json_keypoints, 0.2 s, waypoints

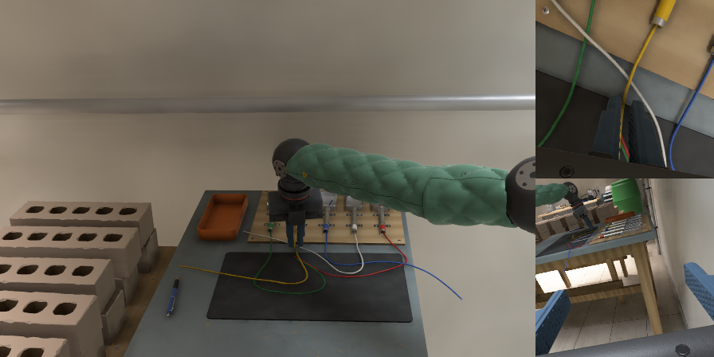R 474 -50 931, 56 83 -7, 83 -56 -3, 110. L 759 736 853, 19 -11 -98, -48 -88 0, 9. Camera -309 1452 1544, 79 -48 -39, -54 -84 -5
{"right": {"points": [406.9, -149.7, 939.5, 419.8, -14.0, 932.5, 527.5, -86.7, 929.1]}, "left": {"points": [735.8, 748.9, 970.4, 751.7, 723.1, 853.4, 765.7, 748.8, 853.3]}}

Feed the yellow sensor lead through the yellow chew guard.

{"right": {"points": [406.9, -149.5, 939.4, 419.9, -13.8, 932.4, 527.6, -86.6, 929.1]}, "left": {"points": [733.9, 746.2, 960.9, 748.3, 723.8, 842.9, 760.2, 750.9, 842.9]}}
